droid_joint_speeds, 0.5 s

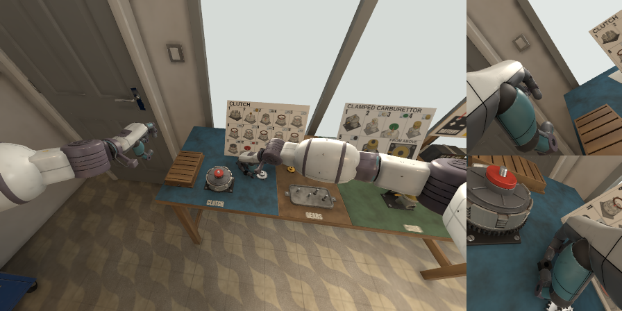R joints 91 38 -96 100 57 -40 23, 692 -3 -1, 0 0 -100, 64 77 0, 8, tips 24 37 133, 26 76 135, 9 54 84. L joints 102 89 -102 132 5 -42 86, 628 394 217, 49 -1 -87, -87 0 -49, 31, tips 24 -22 135, 24 -94 137, 8 -55 93. Torso joints 499. Base. Head 6 46. Camera 184 9 648, 69 8 -72, 11 -99 0

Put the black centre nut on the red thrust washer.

[0.17, 0.00, 0.03, 0.15, 0.21, -0.12, -0.12, 1.00, 0.000, 0.000, 0.000, 0.000, 0.000, 0.000, 0.000, 0.002, -0.007, 0.00, 0.00, 0.00, 0.00, 0.00, 0.00, 0.00, 0.74, 0.000, 0.000, 0.000, 0.000, 0.000, 0.000, 0.000, 0.000, 0.000, 0.001, 0.000, 0.000, 0.000, 0.00, 0.00]
